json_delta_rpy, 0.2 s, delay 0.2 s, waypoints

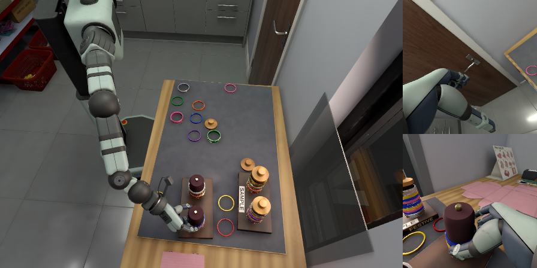R 327 -817 88, 74 9 -67, 13 -99 0, 41, tips 13 2 104, 13 75 106, 6 37 53, -9 36 47. L 499 8 432, 0 0 -100, -100 0 0, 81, tips 13 10 103, 18 -89 104, 3 -89 105, -11 -90 102. Base. Camera 312 -1023 893, 11 55 -83, 98 -18 1

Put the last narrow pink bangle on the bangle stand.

{"right": {"position": {"x": 1.6, "y": 0.3, "z": 48.2}, "rotation": {"roll": -0.4, "pitch": 0.0, "yaw": 0.0}, "grip": 0.69, "thumb": {"thumb_x": 0.0, "thumb_y": -10.4, "thumb_z": -0.5}, "index": {"index_x": 0.0, "index_y": 10.7, "index_z": -1.5}, "middle": {"middle_x": 0.0, "middle_y": -0.1, "middle_z": 5.7}, "ring": {"ring_x": 0.0, "ring_y": -2.1, "ring_z": 5.6}}, "left": {"position": {"x": 0.3, "y": 0.8, "z": -0.2}, "rotation": {"roll": -0.1, "pitch": -0.1, "yaw": 0.0}}, "base": {"forward": 0.2, "left": 0.2, "turn_left": 0.0}}
